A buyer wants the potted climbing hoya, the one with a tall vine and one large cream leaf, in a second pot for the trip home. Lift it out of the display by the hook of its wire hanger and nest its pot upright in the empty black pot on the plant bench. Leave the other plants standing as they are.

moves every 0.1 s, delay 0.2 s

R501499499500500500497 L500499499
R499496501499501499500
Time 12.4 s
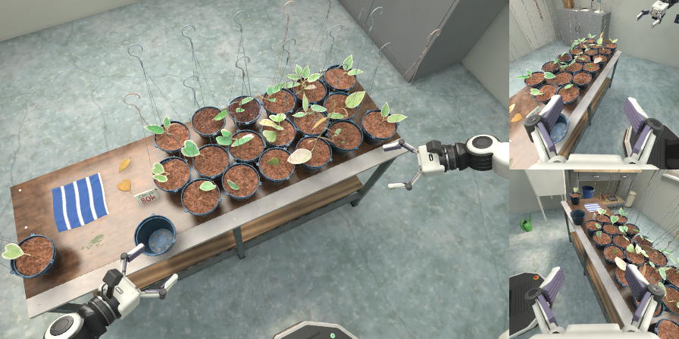C564 R590698348413550507500486599096e675634286 L446694285556542571578501438096e434628182

R497490506498502498493
R493482513497503496500
R490475521495506494493
R487471529494509494500
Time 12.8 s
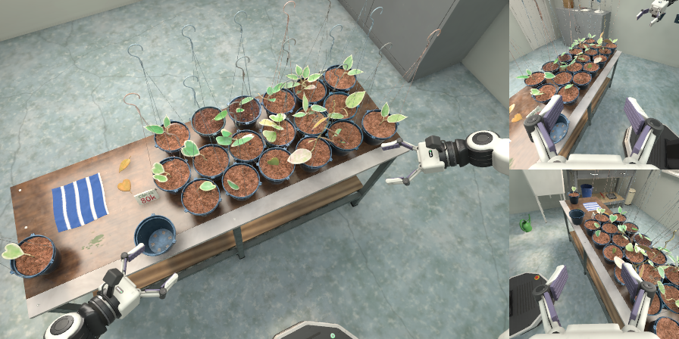C564 R589695350415552507501488599086e673631286 L447693285556542571578501438096e434628182

R485469535495510495494
R484470538496511496500
R485472539497513498495
R486474541498514500500
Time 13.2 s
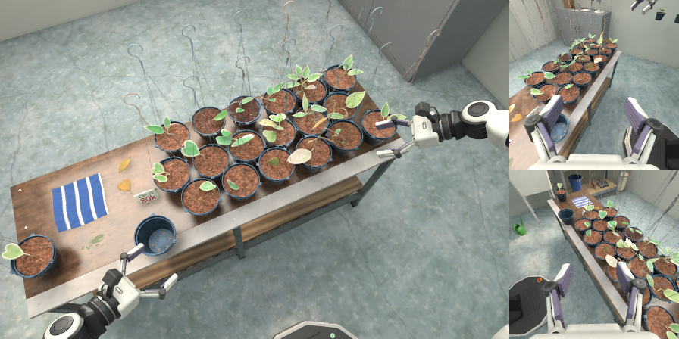C564 R583683363421560512513496599073e656621288 L446694285556542571578501438096e434628182

R487475542500514501495
R488477542501514502500
R490479541501514504500
R493483535501512504500
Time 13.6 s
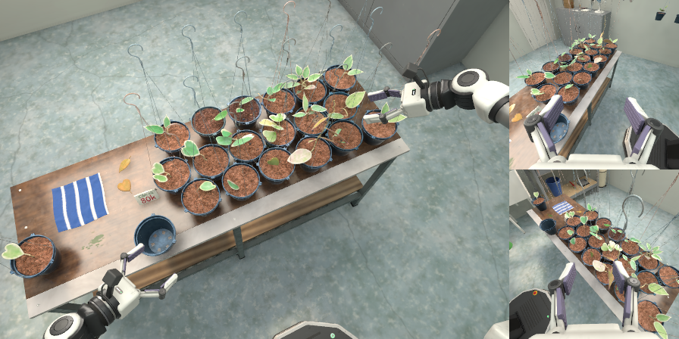C564 R577674379425562523529499596062e639619293 L446694285556542571578501438096e434628182

R497488524502509503500
R500492514502505503500
R502496505501502502497
hold
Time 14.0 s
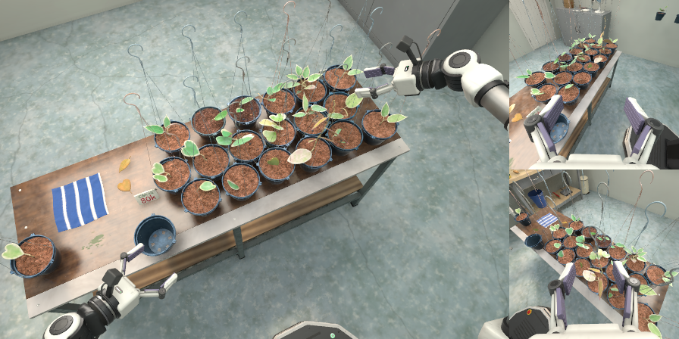C564 R573667394427559535544500590062e631622298 L446694285556542571578501438096e434628182

hold
hold
hold
hold
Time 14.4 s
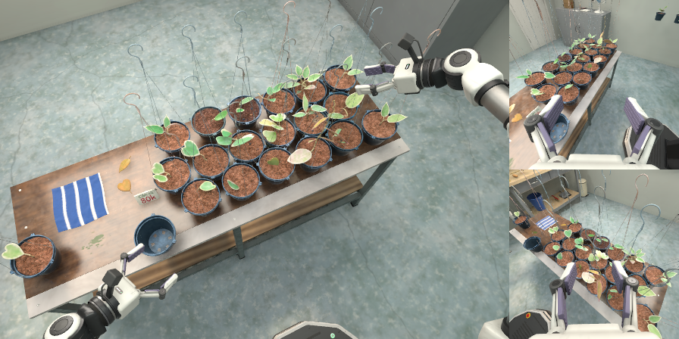C564 R573666395427557537545500589059e630622299 L446693285556542571578501438096e434628182

hold
R502499498
R502499497
hold
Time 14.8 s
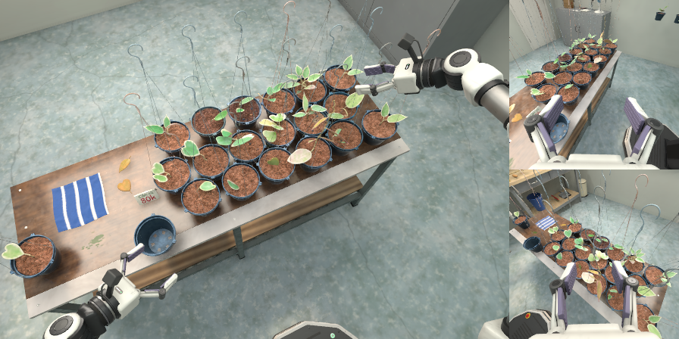C564 R573666395427557537545500589059e630622299 L446694285556542571578501438096e434628182

hold
R501499499
R501499499500500500497
R498502501
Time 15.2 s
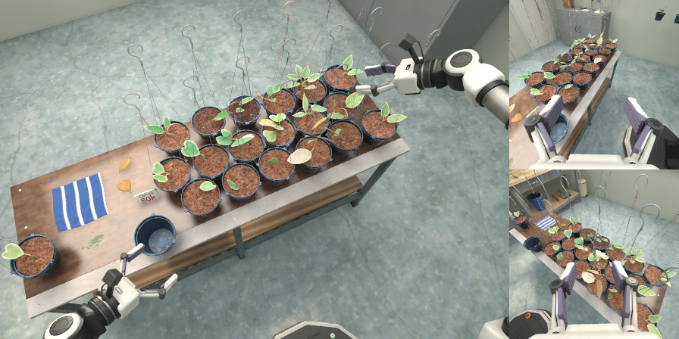C564 R574666395427557537545500589059e631622298 L446694285556542571578501438096e434628182

R492506503500500500490
R484512507
R476518512500501500495
R475520513
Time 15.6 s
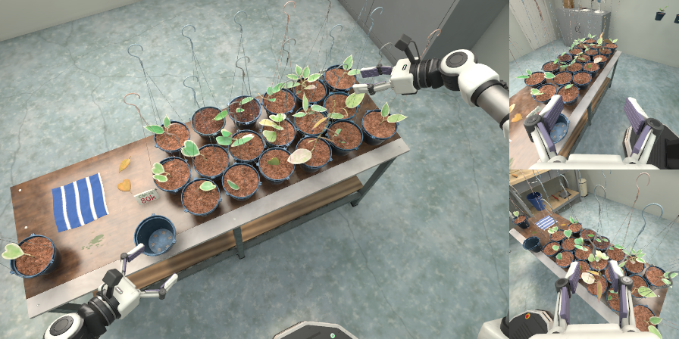C564 R571668396427557537545500589049e629623299 L446693285556542571578501438096e434628182

R477517511501500500497
R483513508
R488509505
R494505502
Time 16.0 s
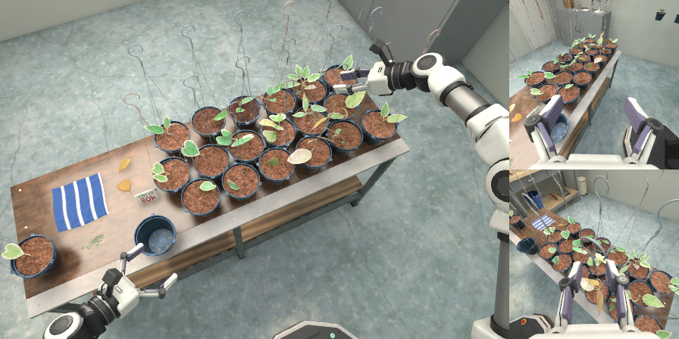C564 R562675401427558537545500589040e620629305 L446694285556542571578501438096e434628182

R498502500
hold
R501499499500500501460
hold
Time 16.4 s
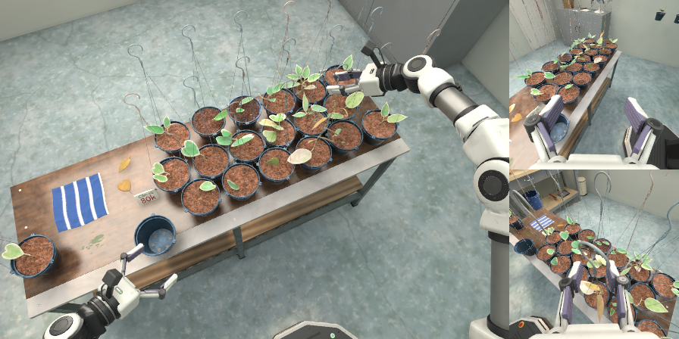C564 R558678403427558537545500589040e616632307 L446694285556542571578501438096e433628181

hold
hold
hold
hold
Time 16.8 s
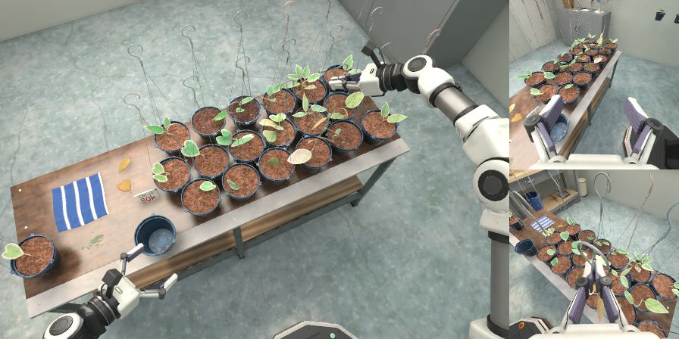C564 R558678403427557537545500589001e616632307 L446694285556542571578501438096e434628181

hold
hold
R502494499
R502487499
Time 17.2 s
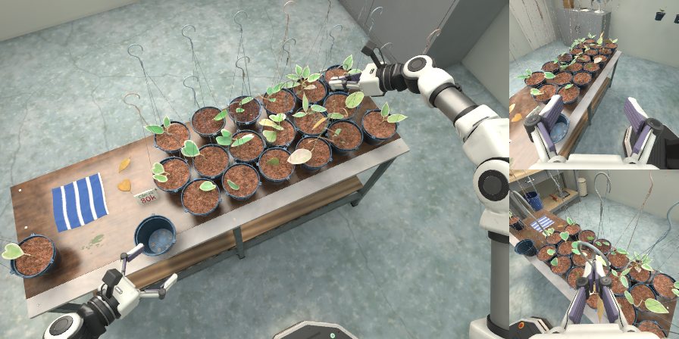C564 R558678403427557537545500589001e616632307 L446694285556542571578501438096e434628181

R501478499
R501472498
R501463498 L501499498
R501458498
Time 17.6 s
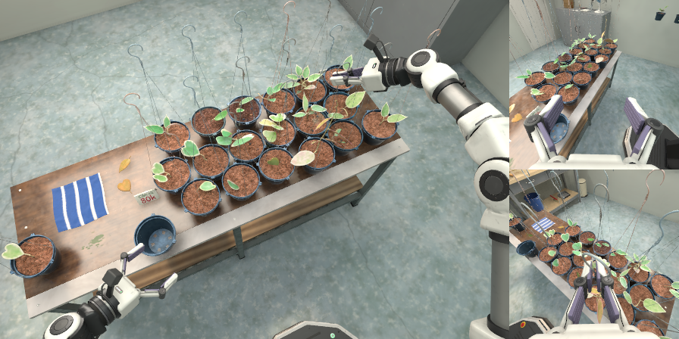C564 R558672403427557537545500589006e616632306 L446694285556542571578501438096e434628181

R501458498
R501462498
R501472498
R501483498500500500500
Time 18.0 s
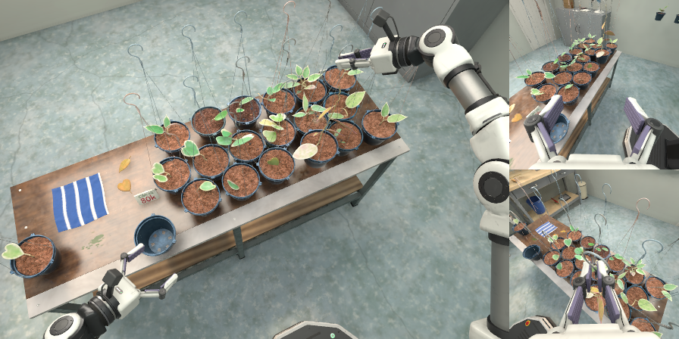C564 R558656403427557537545500589008e615630305 L446694285556542571578501438096e434628181

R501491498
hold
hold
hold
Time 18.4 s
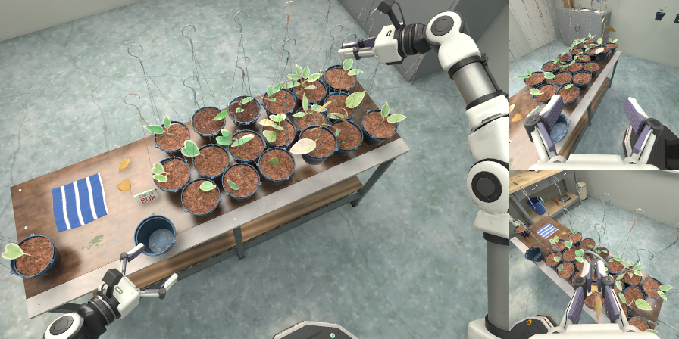C564 R558649403427558538545499589006e613632306 L446694285556542571578501438096e434628181

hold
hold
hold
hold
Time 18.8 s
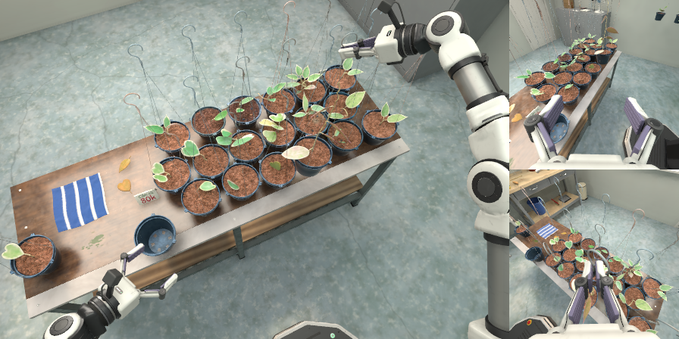C564 R558649403427557537545499589004e613632306 L446694285556542571578501438096e434628181

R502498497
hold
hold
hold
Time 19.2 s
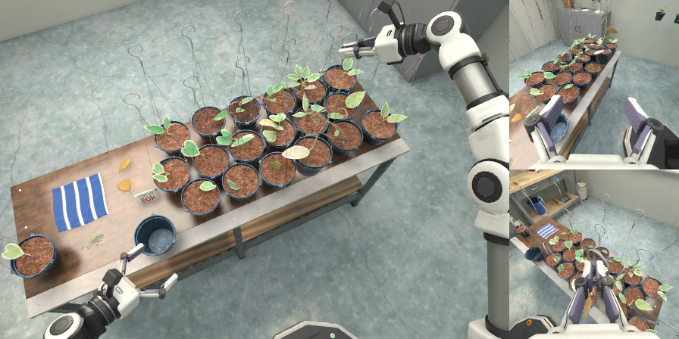C564 R558649403427558537545499589004e613632306 L446694285556542571578501438096e434628181

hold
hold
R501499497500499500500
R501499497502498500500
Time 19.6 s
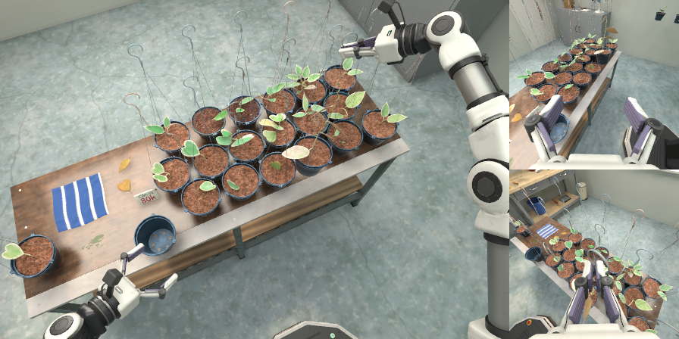C564 R558649403427557537545499589004e613632306 L446694285556542571578501438096e434628181

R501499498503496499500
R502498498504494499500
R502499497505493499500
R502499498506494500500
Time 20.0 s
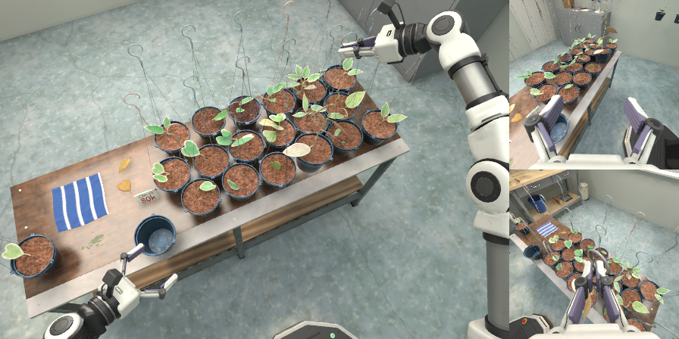C564 R558649403427557536541495591004e613632306 L446694285556542571578501438096e434628181

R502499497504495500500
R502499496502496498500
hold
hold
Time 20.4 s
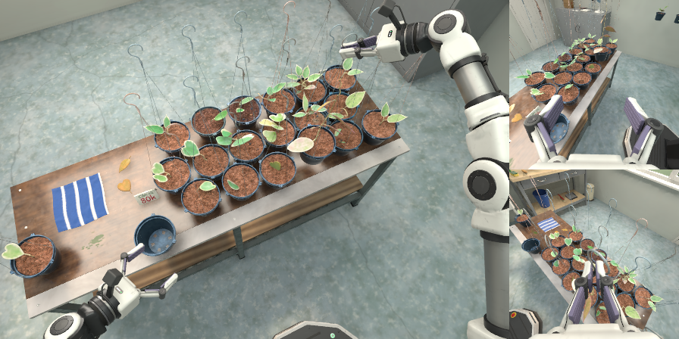C564 R558649403425557534534488593004e613635308 L446694285556542571578501438096e434628181

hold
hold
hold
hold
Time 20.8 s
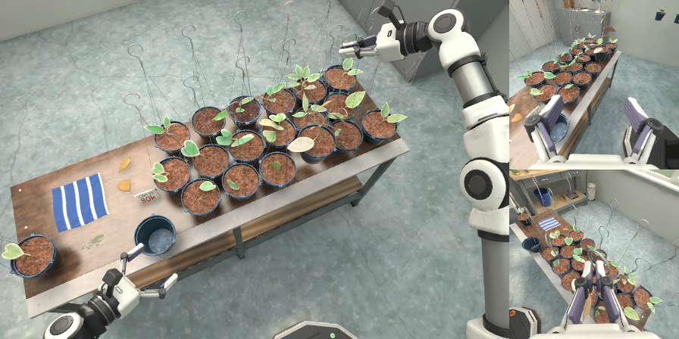C564 R558649403425557534532488594004e613636309 L446694285556542571578501438096e434628181

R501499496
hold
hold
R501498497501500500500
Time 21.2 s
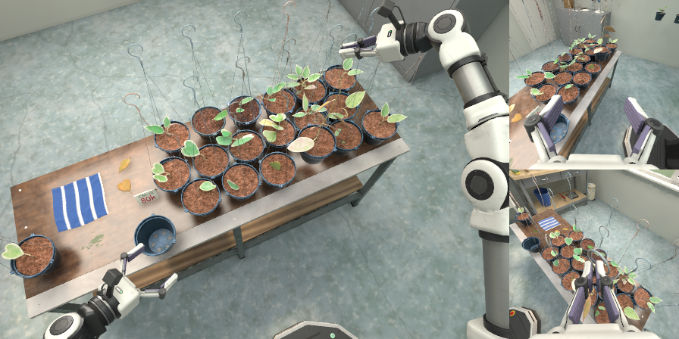C564 R558649403425556534533487594004e613635308 L446694285556542571578501438096e434628181

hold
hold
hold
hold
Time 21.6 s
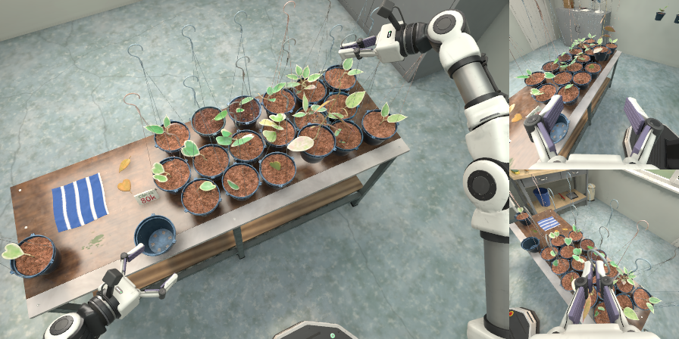C564 R558649403425556534533487594004e613634308 L446694285556542571578501438096e434628181

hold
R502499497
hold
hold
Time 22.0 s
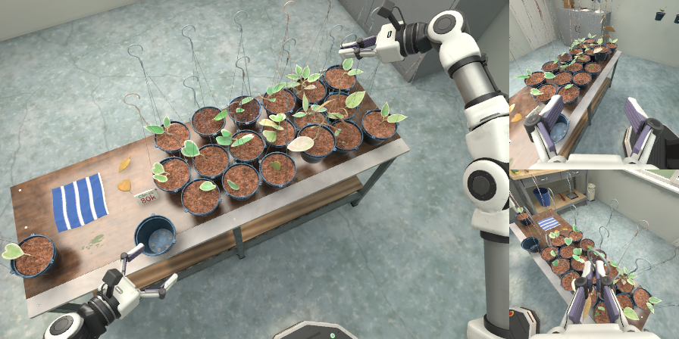C564 R558649403425556534533487594004e613634308 L446694285556542571578501438096e434628181

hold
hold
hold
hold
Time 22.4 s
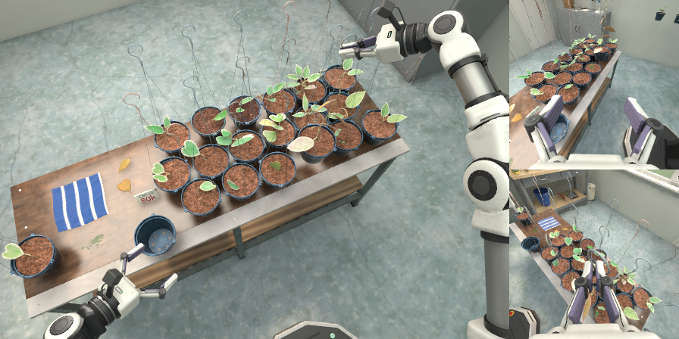C564 R558649403425556534533487594004e613634308 L446694285556542571578501438096e434628181

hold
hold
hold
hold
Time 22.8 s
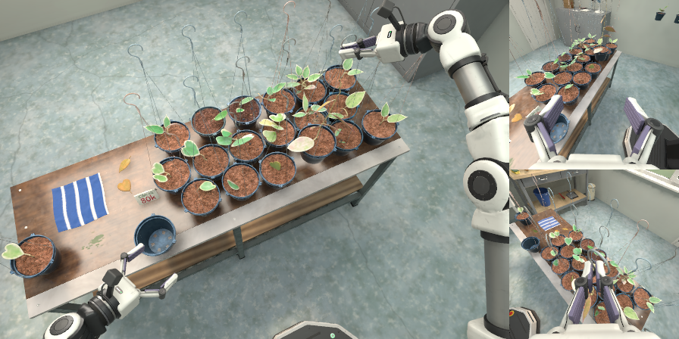C564 R558649403425556534533487594004e613634308 L446694285556542571578501438096e434628181

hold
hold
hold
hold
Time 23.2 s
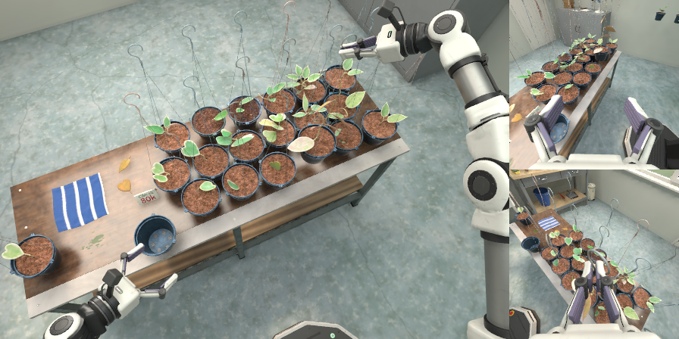C564 R558649403425557534533487594004e613634308 L446694285556542571578501438096e434628181

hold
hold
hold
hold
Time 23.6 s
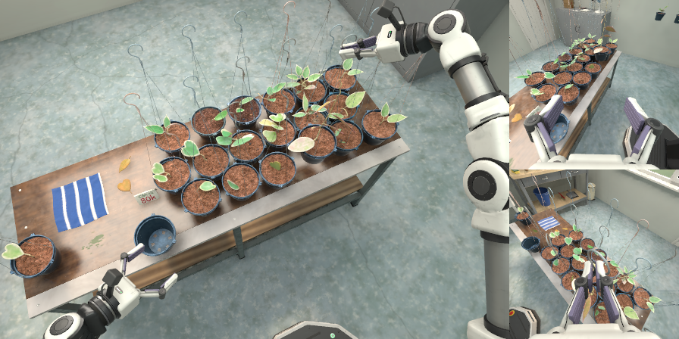C564 R558649403425556534533487594004e613634308 L446694285556542571578501438096e434628181

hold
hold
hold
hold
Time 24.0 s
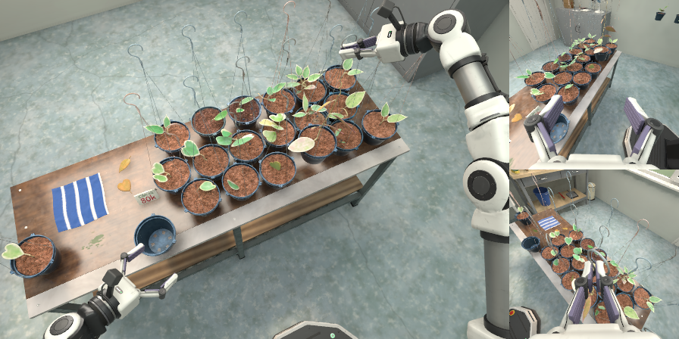C564 R558649403425557534533487594004e613634308 L446694285556542571578501438096e434628181

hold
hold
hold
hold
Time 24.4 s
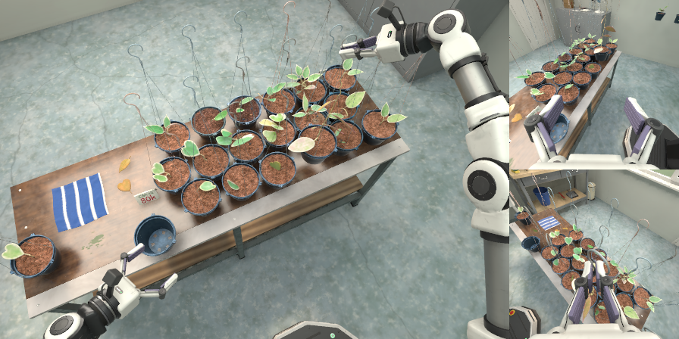C564 R558649403425557534533487594004e613634308 L446694285556542571578501438096e434628181

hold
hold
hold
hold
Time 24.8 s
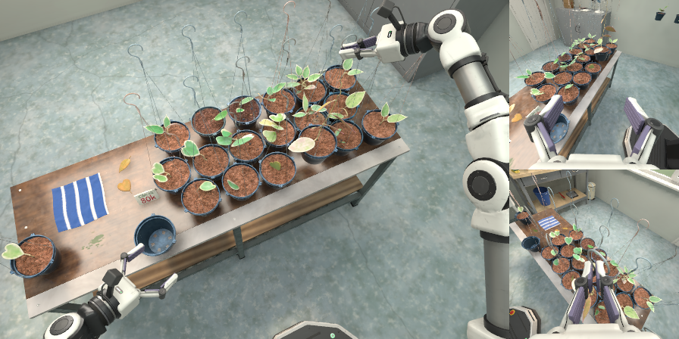C564 R558649403425557534533487594004e613634308 L446694285556542571578501438096e434628181

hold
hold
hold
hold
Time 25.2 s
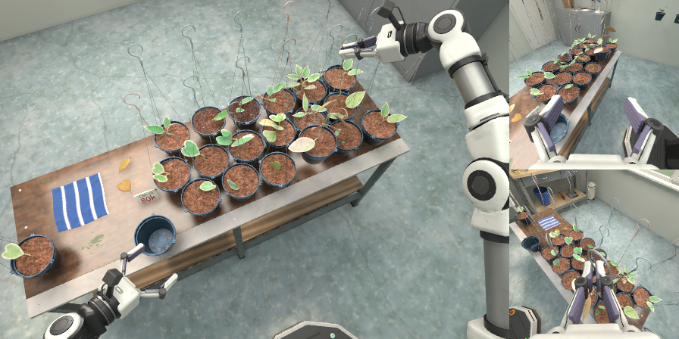C564 R558649403425557534533487594004e613634308 L446694285556542571578501438096e434628181

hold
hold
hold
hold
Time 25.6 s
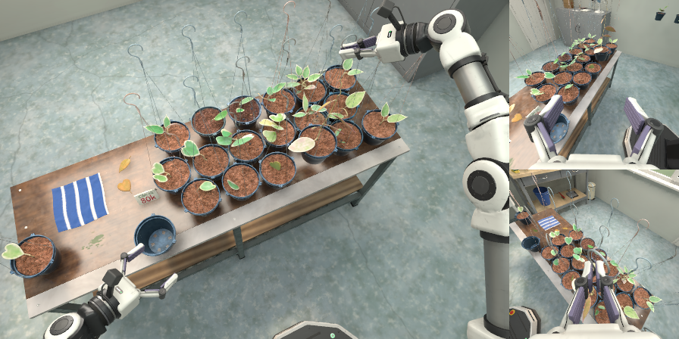C564 R558649403425557534533487594004e613634308 L446694285556542571578501438096e434628181

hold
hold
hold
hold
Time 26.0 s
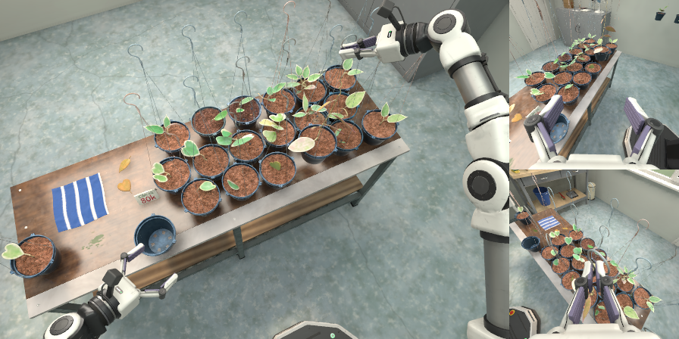C564 R558649403425556534533487594004e613634308 L446694285556542571578501438096e434628181

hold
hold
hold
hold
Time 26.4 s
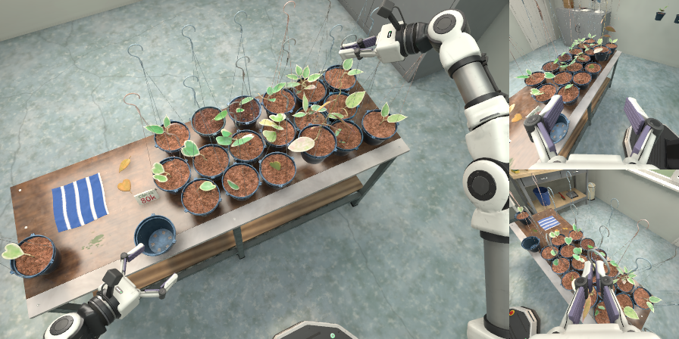C564 R558649403425556534533487594004e613634308 L446694285556542571578501438096e434628181

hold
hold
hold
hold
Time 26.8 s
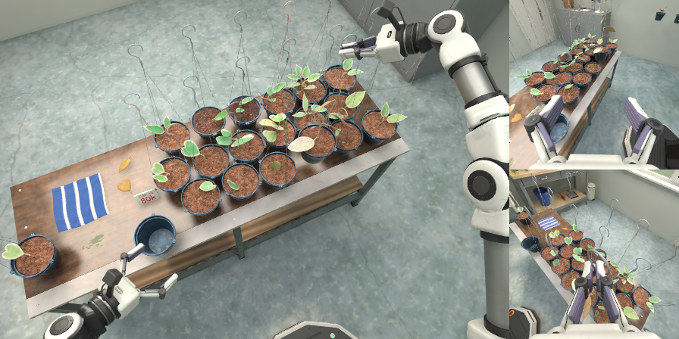C564 R558649403425556534533487594004e613634308 L446694285556542571578501438096e434628181

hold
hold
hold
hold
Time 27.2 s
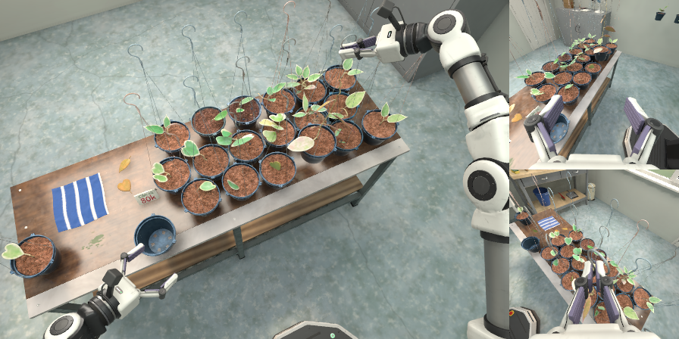C564 R558649403425556534533487594004e613634308 L446694285556542571578501438096e434628181

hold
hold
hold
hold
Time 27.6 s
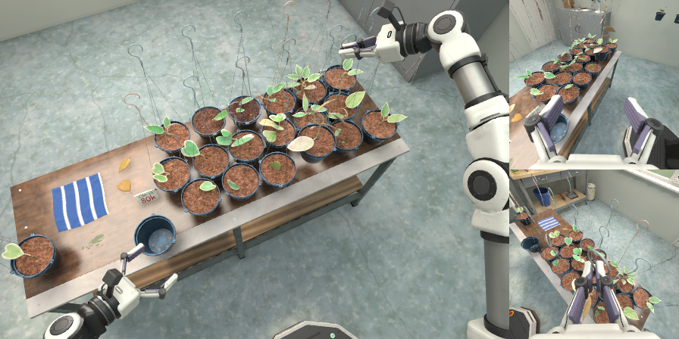C564 R558649403425556534533487594004e613634308 L446694285556542571578501438096e434628181

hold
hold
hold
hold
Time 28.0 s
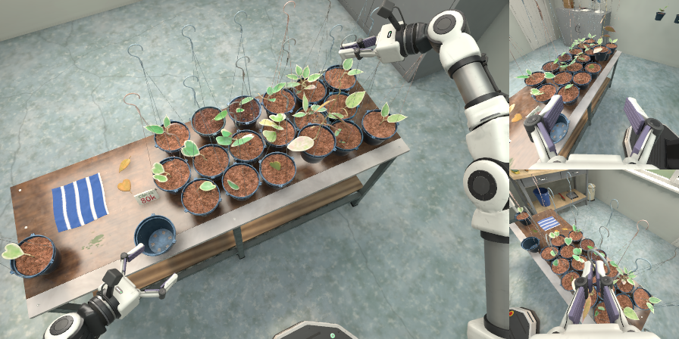C564 R558649403425556534533487594004e613634308 L446694285556542571578501438096e434628181

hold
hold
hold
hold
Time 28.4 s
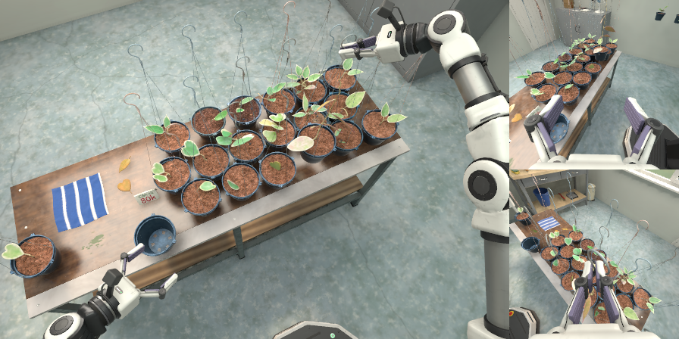C564 R558649403425556534533487594004e613634308 L446694285556542571578501438096e434628181

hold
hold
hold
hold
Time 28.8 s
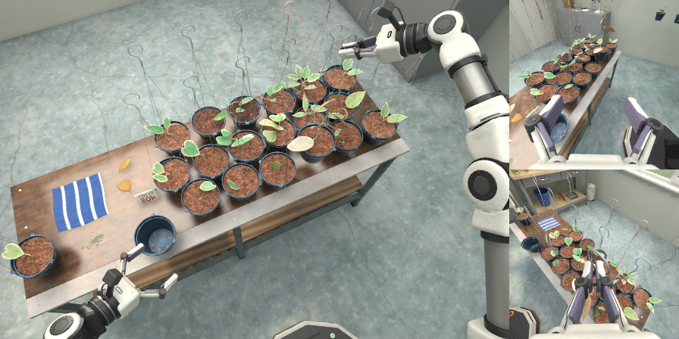C564 R558649403425556534533487594004e613634308 L446694285556542571578501438096e434628181

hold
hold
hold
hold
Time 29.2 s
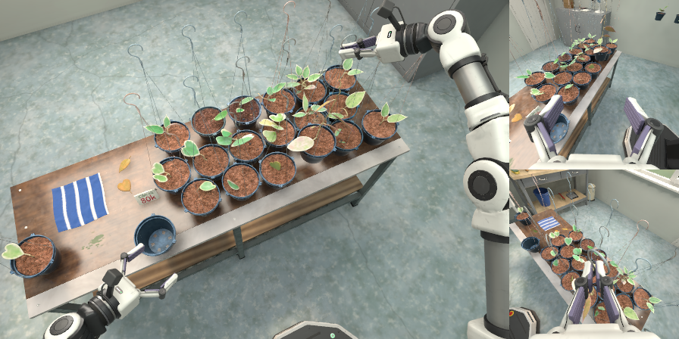C564 R558649403425556534533487594004e613634308 L446694285556542571578501438096e434628181

hold
hold
hold
hold
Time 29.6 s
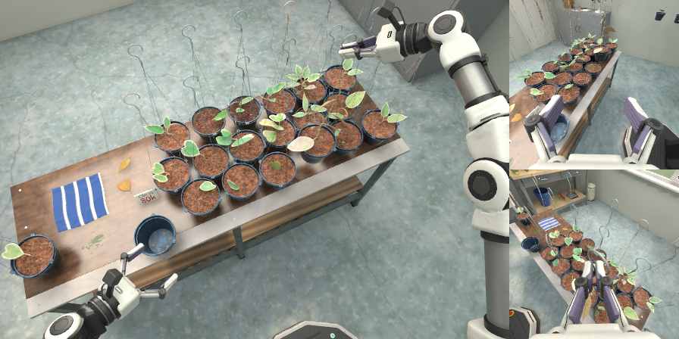C564 R558649403425556534533487594004e613634308 L446694285556542571578501438096e434628181

hold
hold
hold
hold
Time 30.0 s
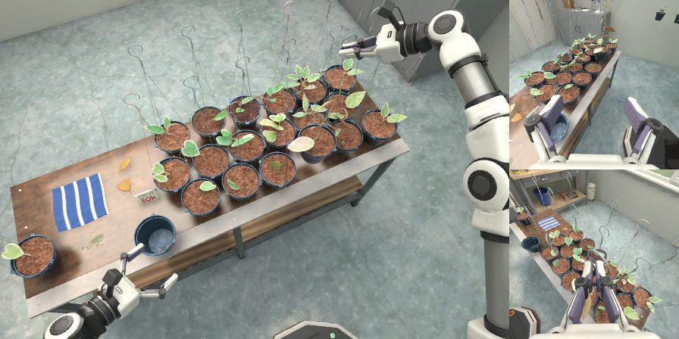C564 R558649403425557534533487594004e613634308 L446694285556542571578501438096e434628181

hold
hold
hold
hold
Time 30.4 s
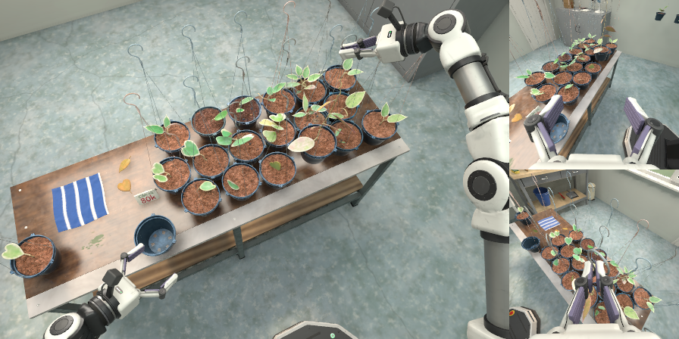C564 R558649403425557534533487594004e613634308 L446694285556542571578501438096e434628181

hold
hold
hold
hold
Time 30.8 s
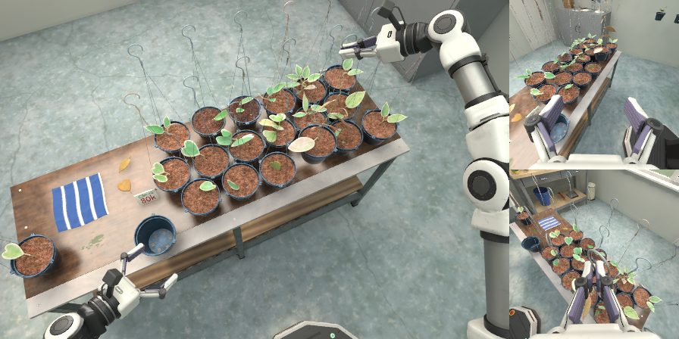C564 R558649403425557534533487594004e613634308 L446694285556542571578501438096e434628181

hold
hold
hold
hold
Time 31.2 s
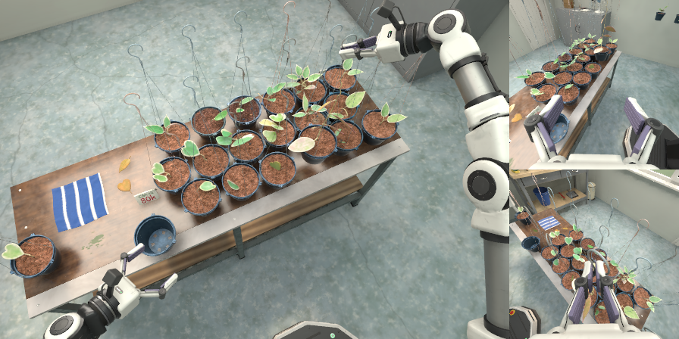C564 R558649403425557534533487594004e613634308 L446694285556542571578501438096e434628181

hold
hold
hold
hold
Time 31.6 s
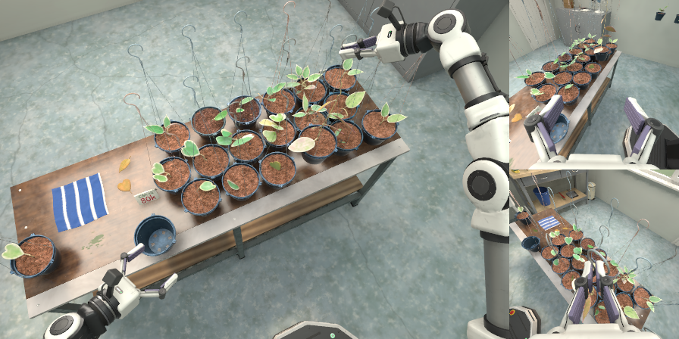C564 R558649403425557534533487594004e613634308 L446694285556542571578501438096e434628181

hold
hold
hold
hold
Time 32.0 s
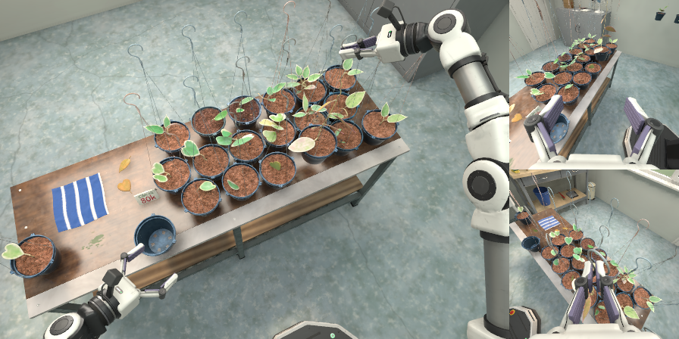C564 R558649403425557534533487594004e613634308 L446694285556542571578501438096e434628181

hold
hold
hold
hold
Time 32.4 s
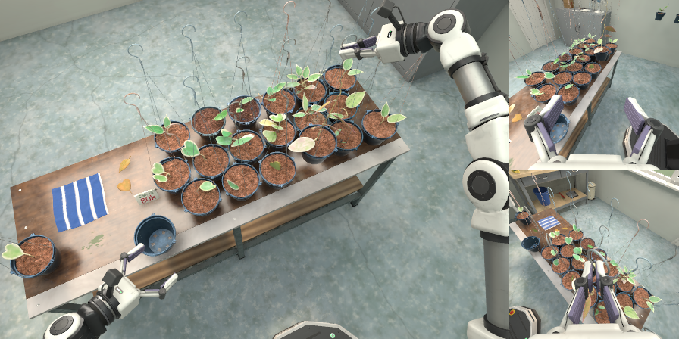C564 R558649403425556534533487594004e613634308 L446694285556542571578501438096e434628181

hold
hold
hold
hold
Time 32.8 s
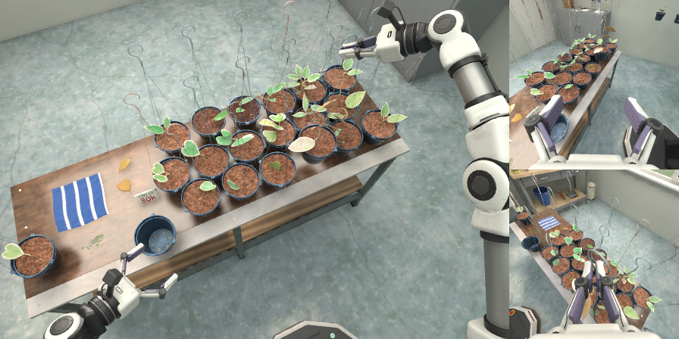C564 R558649403425556534533487594004e613634308 L446694285556542571578501438096e434628181

hold
hold
hold
hold
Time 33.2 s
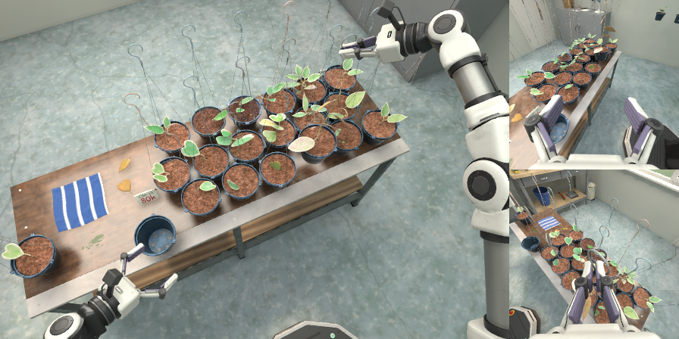C564 R558649403425556534533487594004e613634308 L446694285556542571578501438096e434628181

hold
hold
hold
hold
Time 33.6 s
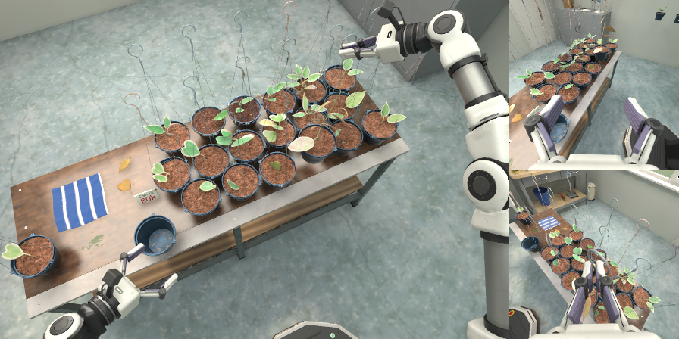C564 R558649403425556534533487594004e613634308 L446694285556542571578501438096e434628181

hold
hold
hold
hold
